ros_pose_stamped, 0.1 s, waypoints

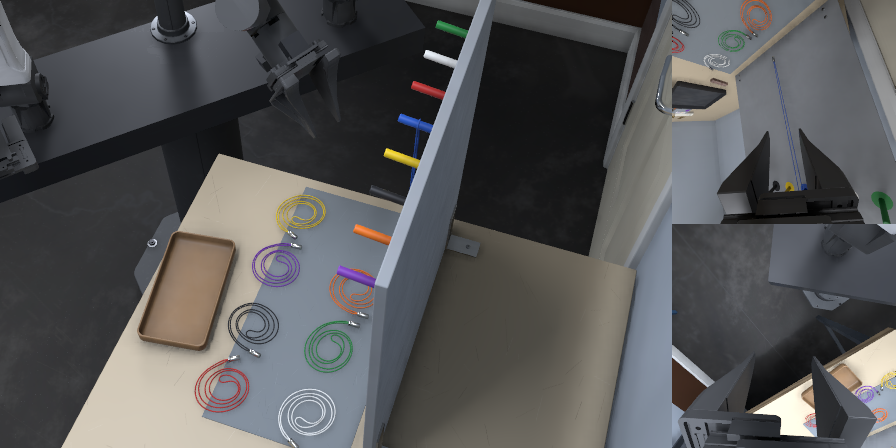R 269 -382 217, -5 0 -100, -6 100 1, 75. L 491 63 312, 83 22 -51, -19 97 11, 39. Camera 1230 -278 1262, -50 25 -83, 44 90 0
right_pose: {position: {x: 0.2692, y: -0.3819, z: 0.2173}, orientation: {x: 0.028, y: -0.999, z: -0.003, w: 0.025}}
right_gripper: {position: 0.0750}
left_pose: {position: {x: 0.4911, y: 0.0630, z: 0.3122}, orientation: {x: -0.057, y: 0.867, z: 0.098, w: 0.485}}
left_gripper: {position: 0.0390}

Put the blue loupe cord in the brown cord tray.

right_pose: {position: {x: 0.2692, y: -0.3819, z: 0.2173}, orientation: {x: 0.028, y: -0.999, z: -0.002, w: 0.027}}
left_pose: {position: {x: 0.5144, y: 0.0569, z: 0.3234}, orientation: {x: -0.060, y: 0.830, z: 0.110, w: 0.543}}
left_gripper: {position: 0.0391}
